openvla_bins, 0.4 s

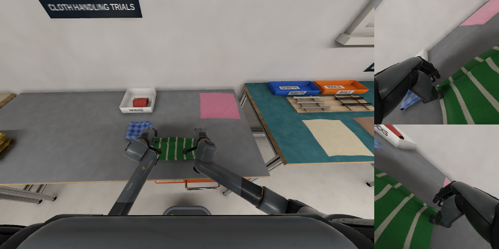R 60 85 725, 0 40 92, -1 -92 40, 33, tips 17 22 124, 26 71 125, 6 71 124, -15 71 121. L -195 86 731, -1 39 92, 1 92 -39, 32, tips 17 -22 124, 26 -71 124, 6 -71 124, -15 -71 121. Base. Head 0 52. Camera 1461, 0 -62 -79

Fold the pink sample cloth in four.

128 112 117 119 129 129 88 128 128 128 128 128 128 128 128 128 128 128 128 129 114 118 119 129 129 87 128 128 128 128 128 128 128 128 128 128 128 128 128 128 128 128 128
